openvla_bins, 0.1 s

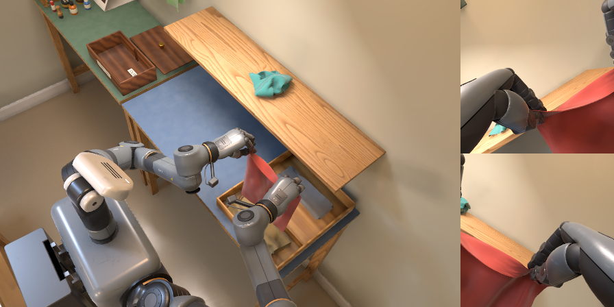R 173 95 1165, 40 0 92, 60 -76 -26, 0, tips 13 39 124, 24 48 124, 6 52 125, -13 47 121. L 64 -11 1236, 57 18 80, -63 73 28, 0, tips 14 -41 123, 24 -50 125, 6 -50 126, -13 -48 121. Base. Camera 2259, 5 -57 -82

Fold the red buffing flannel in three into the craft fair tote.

128 128 128 128 128 128 0 128 128 128 128 128 128 128 128 128 128 128 128 128 128 128 128 128 128 0 128 128 128 128 128 128 128 128 128 128 128 128 128 128 128
